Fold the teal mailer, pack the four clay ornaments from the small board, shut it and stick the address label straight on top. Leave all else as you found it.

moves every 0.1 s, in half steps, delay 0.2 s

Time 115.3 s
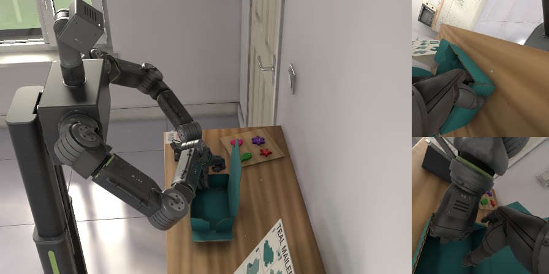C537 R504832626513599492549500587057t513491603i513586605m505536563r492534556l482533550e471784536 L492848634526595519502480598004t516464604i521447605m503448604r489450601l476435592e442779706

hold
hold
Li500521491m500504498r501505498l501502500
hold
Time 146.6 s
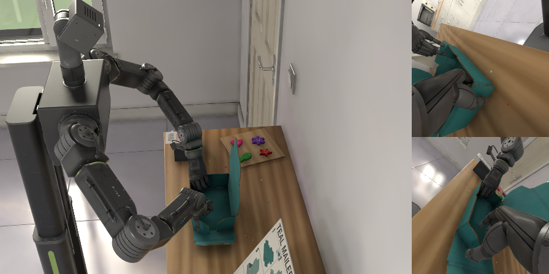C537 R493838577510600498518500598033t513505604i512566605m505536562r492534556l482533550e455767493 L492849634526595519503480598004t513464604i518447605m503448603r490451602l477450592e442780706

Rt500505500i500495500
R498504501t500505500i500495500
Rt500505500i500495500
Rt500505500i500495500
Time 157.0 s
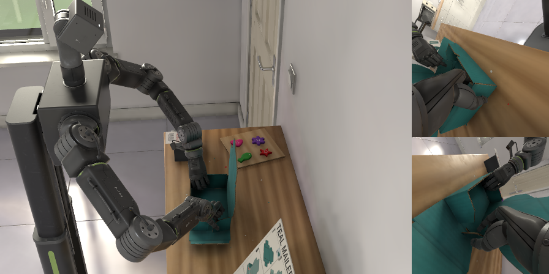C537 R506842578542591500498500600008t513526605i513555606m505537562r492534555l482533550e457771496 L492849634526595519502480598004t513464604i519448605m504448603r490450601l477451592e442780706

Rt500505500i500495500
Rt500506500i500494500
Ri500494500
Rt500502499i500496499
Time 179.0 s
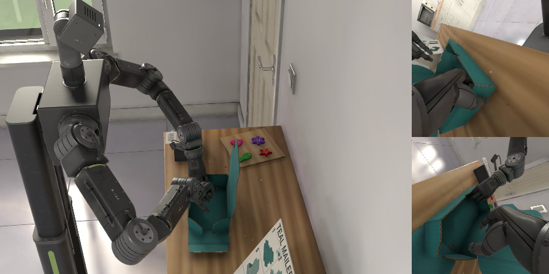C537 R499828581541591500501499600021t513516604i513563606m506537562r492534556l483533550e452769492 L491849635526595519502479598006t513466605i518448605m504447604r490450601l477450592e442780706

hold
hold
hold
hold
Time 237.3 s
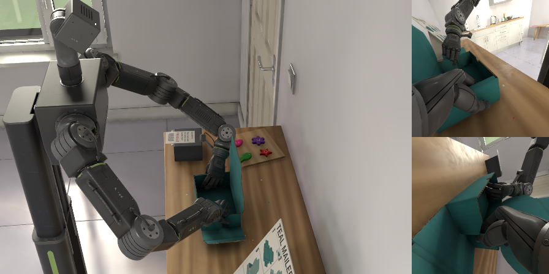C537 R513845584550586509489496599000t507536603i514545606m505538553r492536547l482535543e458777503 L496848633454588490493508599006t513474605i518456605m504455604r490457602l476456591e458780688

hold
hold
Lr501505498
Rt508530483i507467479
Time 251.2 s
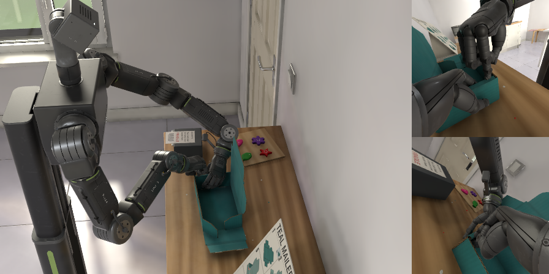C537 R491835631520597516576474560000t517537567i514541605m505536562r491533555l481533550e430811544 L496847633452587489494510599003t515470604i517454605m503455605r490456602l477457592e460779687

R519466428488474489500i500498499 Li499521489m501509495
R521490429484464488500i501496499 L494506500
R522500433482460487500 L494508500500500506500
R524504437482460487500
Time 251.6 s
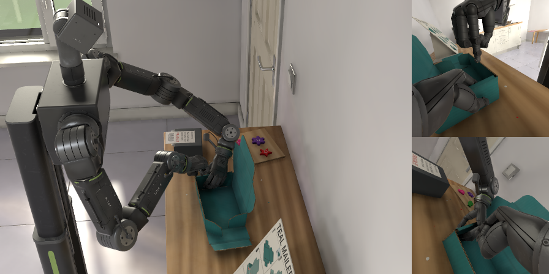C537 R494828620523596514569474568000t517537567i514542605m505536562r491533555l481533550e436807531 L497847633451586488493510599003t515469604i517453606m503455605r490456602l477457592e460779687

R524506439483460486500
R524506439483460486500
R525506436483460486500
R524506437482460487500
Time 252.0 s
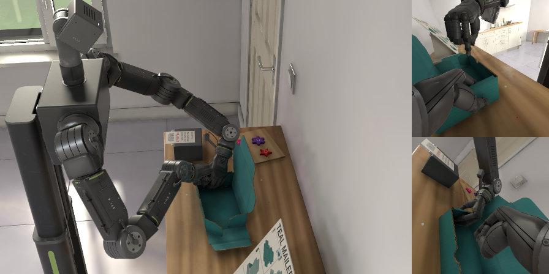C537 R498828609528595510548477585000t517537567i515541605m505536562r491533555l481533550e444798517 L497847633451586488494510599003t514469604i517453606m503455605r490456602l477457592e460779687

R524504437482462487500
R524504439482462487500
R526504438482460487500
R526506438483460486500
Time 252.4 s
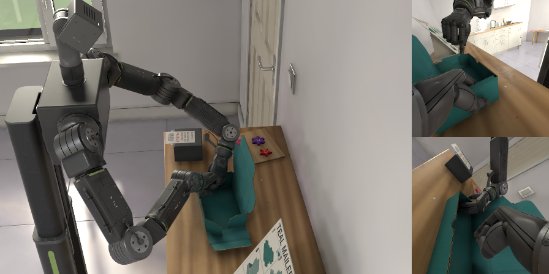C537 R503829598535593507524484596000t517537567i515541605m505536562r491533555l481533550e450787506 L497847633451586488494510599003t514469604i517453606m503455605r490456602l477457592e460779687

R524506439483460486500
R524506439483462486500
R523504441484464488500
R516502460487474491500
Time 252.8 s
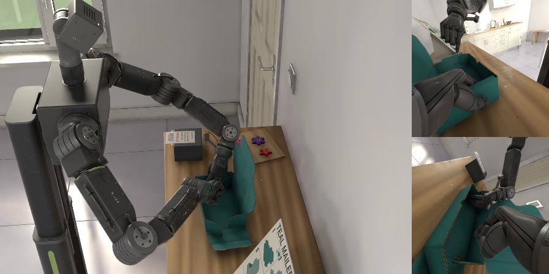C537 R507830587541591507499493600000t517537567i515541605m505536562r491533555l481533550e454776499 L497847633451586488494510599003t514469604i517453606m503455605r490456602l477457592e460779687

hold
R501500496
hold
hold
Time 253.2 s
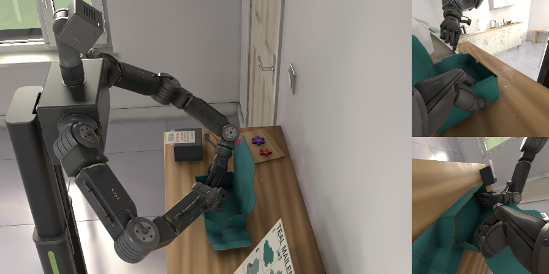C537 R510830581545589507485500599000t517537567i515541605m505536562r491533555l481533550e455772496 L497847633451586488494510599003t514469604i517453606m503455605r490456602l477457592e460779687

hold
hold
R499502502
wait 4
Rt500500507i499507502
Rt499493525i498522504
Rt497472536i498538501
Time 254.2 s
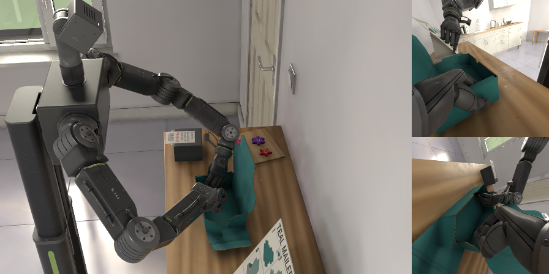C537 R510830581545589507485500599000t517537567i515541605m505536562r491533555l481533550e455772497 L497847633451586488494510599003t514469604i517453606m503455605r490456602l477457592e460779687

Rt496457529i499538498l501500500
Rt497461514
Rt498475501
Rt499489498i500509497
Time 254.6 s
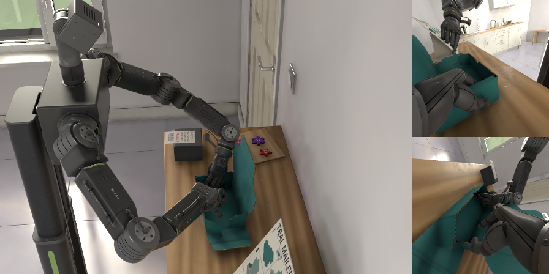C537 R510830581545589507485500599037t514507605i513576607m505536562r491533555l482533550e455772497 L497847633451586488494510599003t514469604i517453606m503455605r490456602l477457592e460779687

Ri500507498
hold
hold
hold
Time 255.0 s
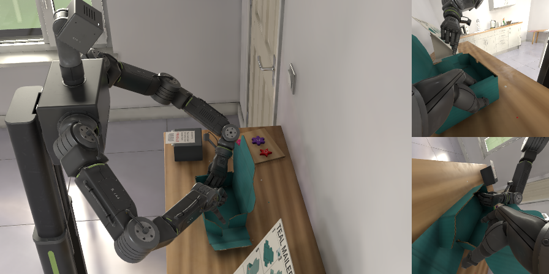C537 R510830581545589507485500599058t513490603i513586605m505536562r491533555l482533550e455772497 L497847633451586488494510599003t514469604i517453606m503455605r490456602l477457592e460779687

R507506502501500502500t500507501i500497501
R516512504t500509501i500495501
R526520505499498504500t500508501
R531524506499496504500t500506500i500495500
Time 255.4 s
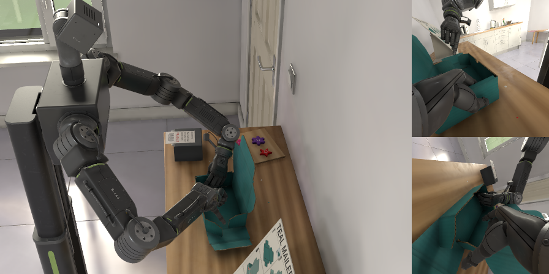C537 R511831581545589507485500599056t513493604i513587604m505536562r491533555l482533550e456772497 L497847633451586488494510599003t514469604i517453606m503455605r490456602l477457592e460779687

R529526506500496506500t500505500i500494500
R526524505t500505500i500494500
R520522503499498502500t500506500i500494500
R513518502t500506500i500494500
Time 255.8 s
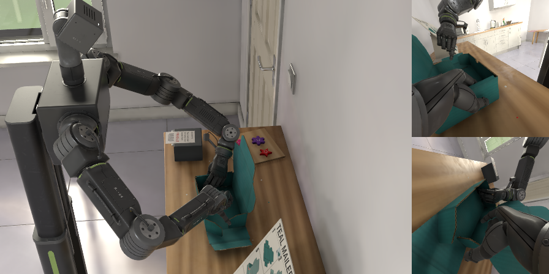C537 R516835582542591508483500599044t513501604i513580605m505536562r491533555l482533550e459774502 L497847633451586488494510599003t515469604i517453606m503455605r490456602l477457592e460779687

R509516502i500493500
R507514502500500500500t500504500i500493500
R505512503i500494500
R504510501t500503500i500494500
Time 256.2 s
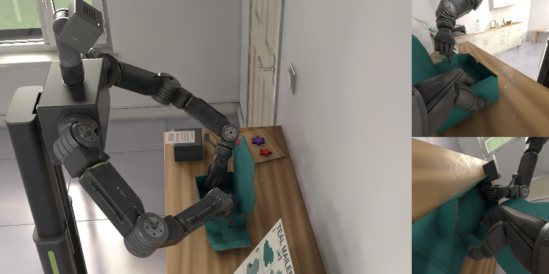C537 R518839582541591507482500598034t513508604i513572605m505536562r491533555l482533550e460776504 L497847633451586488494510599003t514469604i517453606m503455605r490456602l477457592e460779687

R502510501t500503500i500495500
R502510501t500504500i500495500
R505510503t500504500i500495500
R505508503t500504500
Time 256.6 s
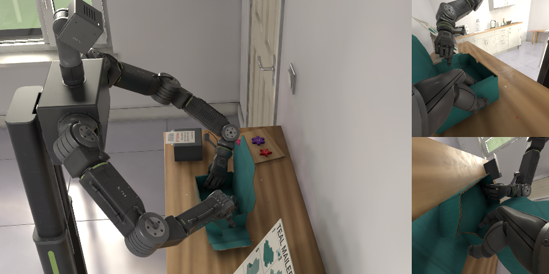C537 R519841582541591508482500598027t513511604i513565605m505536562r491533555l482533550e460776505 L497847633451586488494510599003t514469604i517453606m503455605r490456602l477457592e460779687

R502506501t500504500i500496500
Rt500504500i500496500
Rt500504500i500496500
Rt500504500i500496500
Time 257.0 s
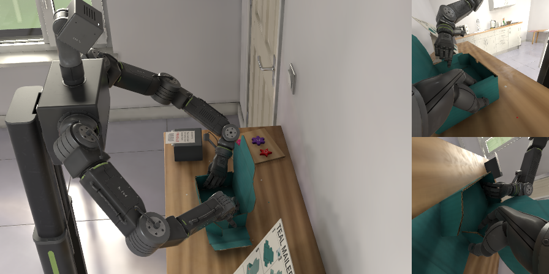C537 R520842583541591508482500598020t513516604i513560605m505536562r491533555l482533550e461777506 L497847633451586488494510599003t514469604i517453606m503455605r490456602l477457592e460779687

Rt500504500i500496500
Rt500504500i500496500
Rt500504500i500496500
Rt500505500i500496500
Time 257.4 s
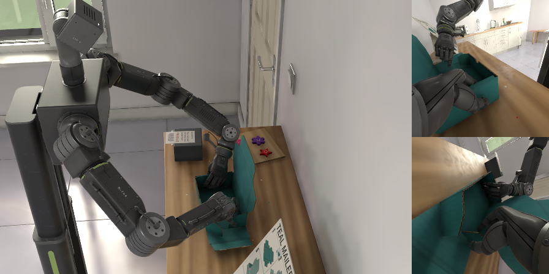C537 R520842582541591508482500598013t513520605i513556605m505536562r491533555l482533550e461777506 L497847633451586488494510599003t514469604i517453606m503455605r490456602l477457592e460779687

Ri500496500
Rt500504500i500496500
Rt499504500i500495500
Rt499505500i500495500
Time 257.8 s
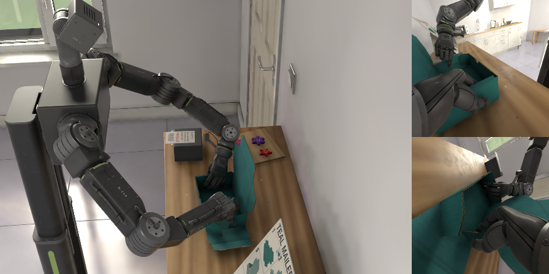C537 R520842582541591508482500598006t513525605i513551605m505536562r491533555l482533550e461777506 L497847633451586488494510599003t514469604i517453606m503455605r490456602l477457592e460779687

Rt499505500i500495500
Rt500505500i501495500
Rt500505500i500495500
Rt500505500
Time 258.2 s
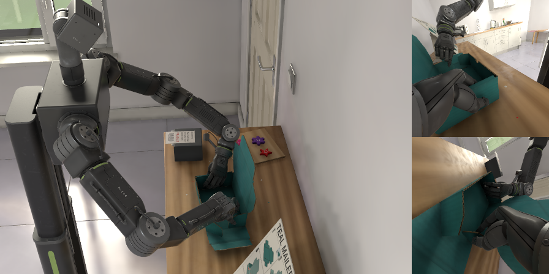C537 R520842582541591508482500598000t512530605i514546606m505536562r491533555l482533550e461777506 L497847633451586488494510599003t514469604i517453606m503455605r490456602l477457592e460779687

Rt501512496i502487495m500500499r500500499l500500499
R497502503501500498500t504526487i505475486m501500498r500500498l501500498
R495506504501500496500t506537475i508466475m501500497r500500497
R493508504500500494500t507538475i508468476l501501498
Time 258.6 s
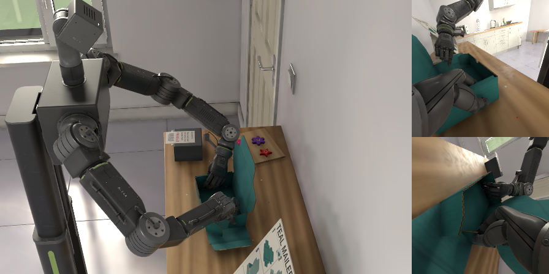C537 R520842582541591508482500598000t512532605i514542605m505536562r491533555l482533550e461777506 L497847633451586488494510599003t514469604i517453606m503455605r490456602l477457592e460779687

R490510503500500494500t507538476i508466475m500500497r500500498l501500498
R492510502m500500497r500500498
Rr500500498l500500498
Rm500500497r500500498l500500498
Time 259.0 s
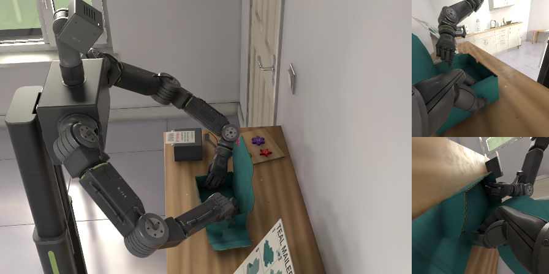C537 R519843583544589508483500598000t511533604i514542605m506536558r492533552l483533547e459778505 L497847633451586488494510599003t514469604i517453606m503455605r490456602l477457592e460779687

hold
Rm500500497r500500498l500500498
hold
L492514500499500511500
R498502501m500501499r500501499l500501499 L492520500501500516500e513506465
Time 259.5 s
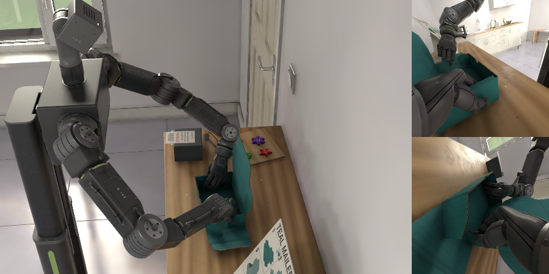C537 R519843583545589508483499598000t511533604i514542605m506536554r492533549l482533545e459778505 L497847633451586488494510599003t514469604i517453606m503455605r490456602l477457592e460779687

L489526499499500519500e518510455
L489532499500502521500e517510445
hold
Rt508537476r500501499l500501499 L490530501500500521500
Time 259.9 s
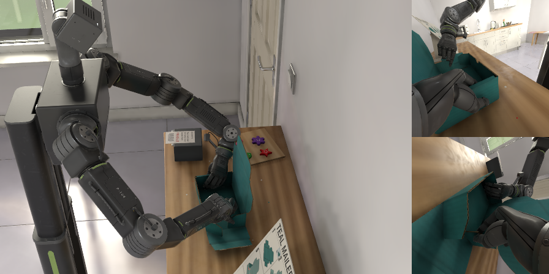C537 R519843583545589508483500598000t511533604i514542605m506537553r492534548l482534544e459778506 L497847633449585488494510599003t515470604i517453605m503455605r490457602l477457592e462778685

L488530501
hold
hold
Rr499501500 Lt502468482i499519491m501508496
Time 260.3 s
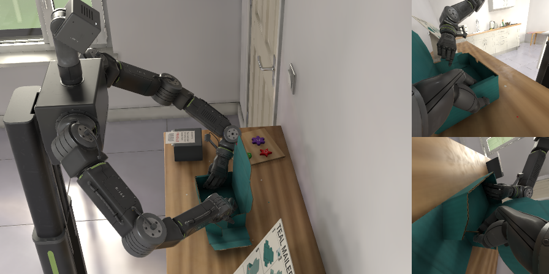C537 R518843583545589508483500598000t512533604i514542605m506537553r492535547l481535543e459778506 L497848633449585489495510599003t516469604i517453605m503455605r490457602l477458592e462777684

Lt500475488i499515493m501505497r500503499
Lt499480491i499512495m501504498
Lt499483493i500510496m500503498r500502499
Lt498486495i503508497m500502499
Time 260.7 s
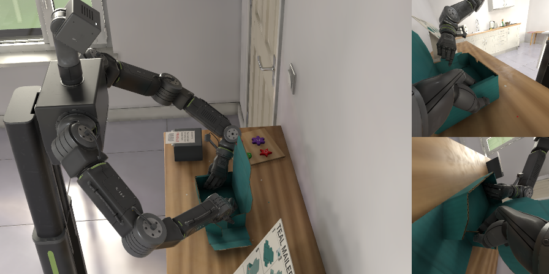C537 R518843583545589508483500598000t512533604i514542605m506537553r491536547l481535543e459778506 L497848633449586489495510599003t516469604i514453605m503454605r489457602l477458592e462777684

R502502501 Lt498487496i502507497
Lt498489497i501506498
Rt506530484i506473483 Lt498492498i500505499m500501500r500501500
Rt502511496i502490496 Lt499497499i500502500
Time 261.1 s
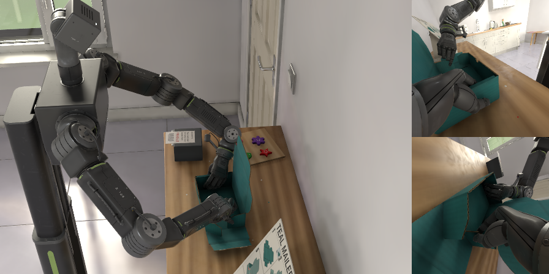C537 R518843583545589508483500598000t512533604i514542605m506537553r491536547l481535543e459778506 L498848633450586489494510599005t516471604i517453605m503454605r489457602l477458592e462778684

Rt500499500i500501500 Lt500500499i499499500m500499500r500499500l500499500
Rt500499500i500501500 Lt500500499i499498500m500498500r500498500l500498500
Rt500498500i499501500 Lt500500499i499497500m500497500r500497500l500497500
Rt500498500i499502500 Lt500501500i500497500m500497500r500497500l500497500
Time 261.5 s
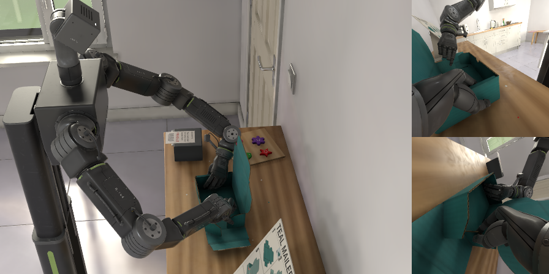C537 R518843583545589508482500598000t512531605i514544606m506537553r491536547l481535543e459778506 L498848633450586488494510599008t516473604i516453606m503454605r489456602l477457592e462778684

Rt500495499i499506499m500500501r500499501l500500501 L485526498t499505500i500493500m500493500r500496499l500493500
Rt501491499i499511499m500499504r500499504 Lt498509500i501490499m500490500r499484501l499487500
Rt501494500i499510500m500499503r500499503l501498504 Lt497508500i501492500r500486500l500488500
Rm500499506r500499506l501499503 Lt497503500l500493500
